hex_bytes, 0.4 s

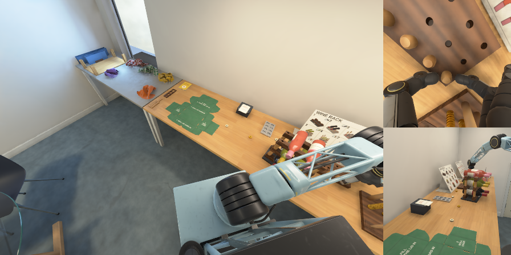R 1038 893 248, 0 100 0, 99 0 15, 34, tips 0 -30 157, 30 125 157, 0 27 160, -30 122 159. Base. Camera 922, 0 78 62, 100 0 0

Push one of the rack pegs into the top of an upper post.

800800800800800800DDE8008358088008008008007B87FE8007EC813800800800
